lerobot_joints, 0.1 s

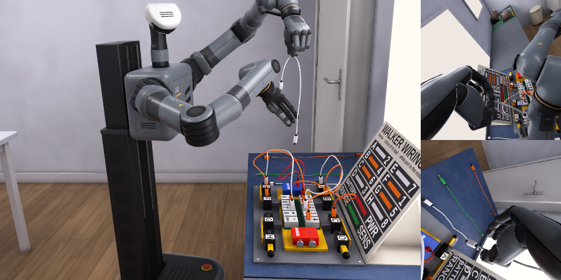R joints 63 55 -43 116 -112 69 144, 513 -11 259, 64 -15 -75, 2 98 -18, 31, tips 17 23 124, 26 70 124, 6 70 124, -15 70 121. L joints 116 60 -71 97 118 -69 11, 530 -18 483, 0 0 -100, -53 85 0, 0, tips 18 -39 108, 24 -50 109, 6 -45 63, -14 -43 56. Torso joints 558. Base. Camera 609 -1358 623, -26 92 -30, 97 26 -5
{"right_j1.pos": 63.1, "right_j2.pos": 55.4, "right_j3.pos": -43.5, "right_j4.pos": 116.1, "right_j5.pos": -111.9, "right_j6.pos": 68.7, "right_j7.pos": 144.5, "right_grip.pos": 32, "right_thumb_x.pos": 16.7, "right_thumb_y.pos": 22.9, "right_thumb_z.pos": 123.9, "right_index_x.pos": 25.6, "right_index_y.pos": 70.1, "right_index_z.pos": 124.4, "right_middle_x.pos": 5.6, "right_middle_y.pos": 69.9, "right_middle_z.pos": 124.4, "right_ring_x.pos": -14.7, "right_ring_y.pos": 70.4, "right_ring_z.pos": 121.1, "left_j1.pos": 115.7, "left_j2.pos": 59.6, "left_j3.pos": -70.8, "left_j4.pos": 97.2, "left_j5.pos": 117.6, "left_j6.pos": -69.5, "left_j7.pos": 11.1, "left_grip.pos": 0, "left_thumb_x.pos": 17.8, "left_thumb_y.pos": -38.6, "left_thumb_z.pos": 108.0, "left_index_x.pos": 24.2, "left_index_y.pos": -50.2, "left_index_z.pos": 109.3, "left_middle_x.pos": 5.6, "left_middle_y.pos": -44.8, "left_middle_z.pos": 63.4, "left_ring_x.pos": -13.6, "left_ring_y.pos": -42.9, "left_ring_z.pos": 56.2, "t1.pos": 557.8, "forward.pos": 0.0, "left.pos": 0.0, "turn_left.pos": 0.0}

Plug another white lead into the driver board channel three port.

{"right_j1.pos": 63.1, "right_j2.pos": 55.4, "right_j3.pos": -43.5, "right_j4.pos": 116.1, "right_j5.pos": -111.9, "right_j6.pos": 68.7, "right_j7.pos": 144.5, "right_grip.pos": 32, "right_thumb_x.pos": 16.7, "right_thumb_y.pos": 22.1, "right_thumb_z.pos": 123.8, "right_index_x.pos": 26.1, "right_index_y.pos": 70.4, "right_index_z.pos": 124.4, "right_middle_x.pos": 5.6, "right_middle_y.pos": 70.2, "right_middle_z.pos": 124.2, "right_ring_x.pos": -15.2, "right_ring_y.pos": 70.6, "right_ring_z.pos": 121.0, "left_j1.pos": 115.7, "left_j2.pos": 59.6, "left_j3.pos": -70.8, "left_j4.pos": 97.2, "left_j5.pos": 117.6, "left_j6.pos": -69.5, "left_j7.pos": 11.1, "left_grip.pos": 0, "left_thumb_x.pos": 18.9, "left_thumb_y.pos": -49.6, "left_thumb_z.pos": 102.2, "left_index_x.pos": 23.2, "left_index_y.pos": -39.5, "left_index_z.pos": 101.9, "left_middle_x.pos": 5.6, "left_middle_y.pos": -44.3, "left_middle_z.pos": 63.7, "left_ring_x.pos": -13.4, "left_ring_y.pos": -42.3, "left_ring_z.pos": 56.7, "t1.pos": 557.8, "forward.pos": 0.0, "left.pos": -0.1, "turn_left.pos": 0.0}
